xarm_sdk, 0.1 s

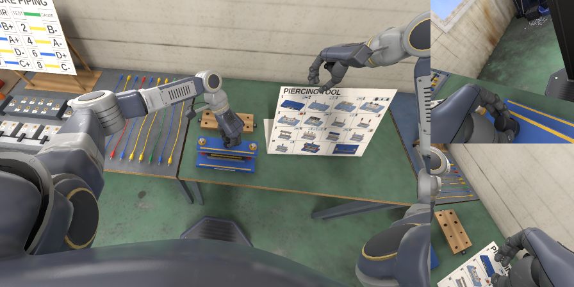R 514 -219 394, 0 0 -100, 87 50 0, 17, tips 15 31 125, 23 63 125, 6 63 125, -10 40 66, -21 39 60. L 438 9 151, 0 0 -100, 60 80 0, 17, tips 16 -30 124, 24 -62 126, 6 -62 126, -9 -41 57, -21 -40 52. Base. Head 8 62. Camera 99 9 764, 46 7 -88, 14 -99 0
right.set_servo_cartesian([513.6, -219.3, 394.0, -179.9, -0.2, 119.9])
right.set_gripper_position(151)
right.move_thumb(15.1, 31.0, 124.6)
right.move_index(23.5, 62.9, 125.5)
right.move_middle(6.4, 63.1, 124.9)
right.move_ring(-9.8, 40.4, 65.9)
right.move_little(-21.2, 38.9, 59.6)
left.set_servo_cartesian([438.3, 8.8, 150.9, 179.8, 0.0, 143.3])
left.set_gripper_position(148)
left.move_thumb(16.1, -30.3, 124.5)
left.move_index(24.3, -61.6, 125.6)
left.move_middle(5.6, -62.3, 125.6)
left.move_ring(-9.4, -40.8, 57.3)
left.move_little(-21.4, -40.4, 52.2)
base.move(0.0, 0.0, 0.0)
head.move(8.0, 61.9)

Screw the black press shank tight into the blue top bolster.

right.set_servo_cartesian([513.5, -219.7, 394.1, -179.9, -0.2, 119.9])
right.set_gripper_position(152)
right.move_thumb(15.2, 31.1, 124.8)
right.move_index(23.6, 62.3, 125.6)
right.move_middle(6.4, 63.3, 125.0)
right.move_ring(-10.2, 40.4, 65.8)
right.move_little(-21.0, 38.8, 60.0)
left.set_servo_cartesian([438.2, 7.9, 151.4, 179.9, 0.0, 117.9])
left.set_gripper_position(18)
left.move_thumb(15.2, -43.5, 120.9)
left.move_index(22.9, -55.1, 123.1)
left.move_middle(6.3, -53.8, 122.7)
left.move_ring(-10.4, -41.7, 56.4)
left.move_little(-21.4, -41.3, 51.3)
base.move(0.0, -0.1, 0.0)
